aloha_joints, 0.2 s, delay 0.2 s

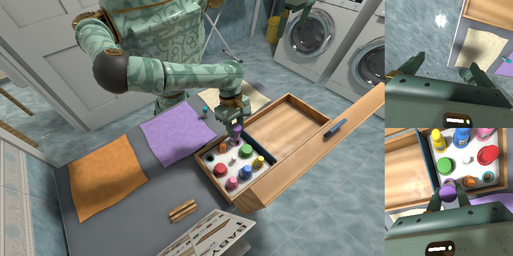R joints 107 9 -111 90 -124 80 -117, 538 0 900, 31 0 -95, 0 -100 0, 34. L joints 5 133 1 118 151 -80 45, 387 386 1072, 0 0 -100, 0 -100 0, 110. Torso joints 283. Base. Camera 771 -288 1422, -52 27 -81, 56 83 -8
[0.094, 2.324, 0.015, 2.064, 2.635, -1.400, 0.793, 1.00, 1.871, 0.151, -1.939, 1.573, -2.167, 1.395, -2.038, 0.30, 0.283, 0.000, 0.000, 0.000]

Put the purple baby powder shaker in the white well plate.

[0.093, 2.324, 0.015, 2.063, 2.635, -1.400, 0.792, 1.00, 1.842, 0.144, -1.953, 1.551, -2.186, 1.369, -2.030, 0.21, 0.283, 0.000, 0.000, 0.000]
